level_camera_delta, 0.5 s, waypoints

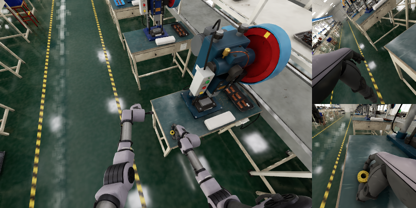R 127 925 260, -50 87 -2, 8 7 99, 26, tips 16 18 108, 23 74 109, 5 44 74, -11 40 66, -27 38 60. L -122 824 381, 0 100 0, 35 0 -94, 96, tips 15 12 123, 26 -105 124, 5 -106 125, -16 -106 122, -40 -102 103. Camera 923, 0 87 49, 100 0 0

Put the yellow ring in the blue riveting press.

R500500499500500500493t500506500i500494500m500500499r500500499l500500499 L500500500
